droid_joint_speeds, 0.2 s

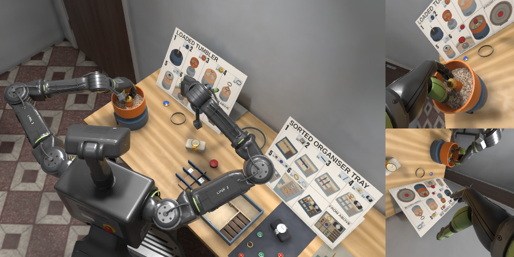R joints 114 43 -73 109 88 -74 -46, 497 -112 359, 82 -17 -55, -1 95 -31, 96, tips 15 -12 123, 21 106 124, 4 106 125, -13 107 122, -28 104 102. L joints 109 64 -100 121 71 -65 51, 476 225 146, 4 0 -100, -98 21 -4, 32, tips 14 -23 124, 23 -70 125, 6 -70 125, -10 -39 62, -22 -41 56. Torso joints 318. Base. Camera -410 -534 1522, 51 26 -82, 44 -90 -1

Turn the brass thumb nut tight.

[0.00, 0.00, 0.00, 0.00, 0.00, 0.00, 0.00, 0.00, 0.000, 0.000, 0.000, 0.000, 0.000, 0.000, 0.000, 0.000, 0.000, 0.000, 0.000, 0.000, 0.000, 0.000, 0.000, -0.01, -0.56, 0.03, 0.11, -0.51, -1.29, 2.20, 0.68, 0.000, 0.000, 0.000, 0.000, 0.000, 0.000, 0.000, 0.000, 0.000, 0.000, 0.001, 0.009, 0.000, 0.000, 0.000, 0.000, 0.000, 0.000, 0.00]
